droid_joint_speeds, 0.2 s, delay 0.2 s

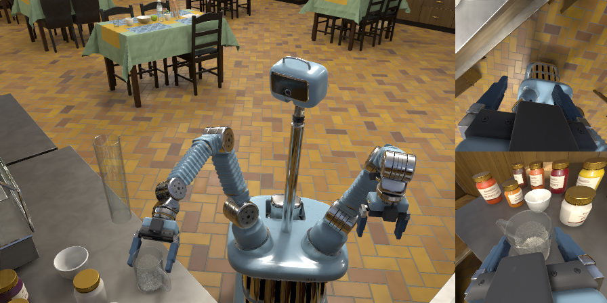R joints 52 -9 32 99 20 20 -38, 564 -421 64, 90 -9 -42, -10 -100 0, 94. L joints -30 13 -7 59 -19 115 16, 425 202 102, 0 0 -100, 0 -100 0, 94. Torso joints 246. Camera 1234 -152 843, -85 -8 -52, -9 100 0

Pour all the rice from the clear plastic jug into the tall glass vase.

[0.02, 0.04, 0.03, -0.02, -0.06, -0.01, 0.04, 0.00, 0.00, 0.00, 0.00, 0.00, 0.00, 0.00, 0.00, 0.00, 0.000]
